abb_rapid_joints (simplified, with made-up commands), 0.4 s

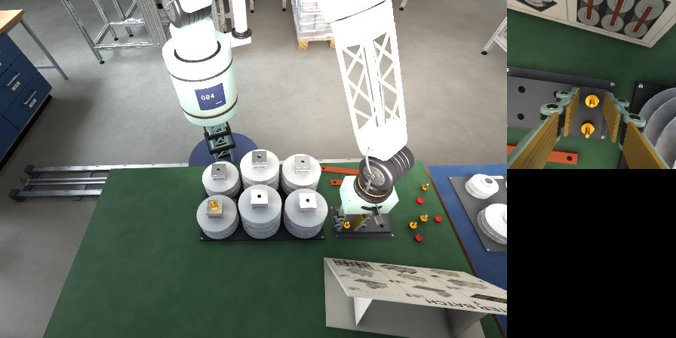R joints -19 60 89 0 32 38, 849 286 35, 0 0 -100, -33 -94 0, 42. Torso joints 202. Base. Camera 1078 -78 852, -56 14 -82, 32 94 -6
MoveAbsJ [-19.2,59.8,88.6,0.1,31.8,38.4], v10, fine, tool0;
g_MoveTo 42.0;
Set_torso [202.3];
Set_base [0.0,0.0,0.0];

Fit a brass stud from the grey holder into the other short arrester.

MoveAbsJ [-19.2,59.7,88.8,0.1,31.6,38.3], v10, fine, tool0;
g_MoveTo 1.9;
Set_base [0.0,0.1,0.0];
